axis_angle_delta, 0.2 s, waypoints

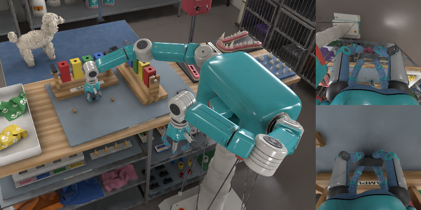R 525 -592 35, 0 -13 -99, 70 -71 9, 30, tips 0 -22 122, 22 0 123, 0 21 122, -20 0 122. L 420 127 354, -1 -1 -100, 65 76 -1, 36, tips 0 24 123, 25 0 123, 0 -25 123, -25 0 124. Base. Camera 853 735 1256, -36 -63 -69, -89 45 6

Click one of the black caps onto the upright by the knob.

right position: -1.4 -0.8 3.4; rotation: 0.10 -0.17 -0.98 7.9; gripper: 1.5; thumb: 0.0 3.1 -2.2; index: -4.3 0.0 -3.8; middle: 0.0 -4.1 -3.3; ring: 4.1 0.0 -3.5
left position: 0.0 0.0 0.0; thumb: 0.0 0.0 0.0; index: 0.0 0.0 0.0; middle: 0.0 0.0 0.0; ring: 0.0 0.0 0.0
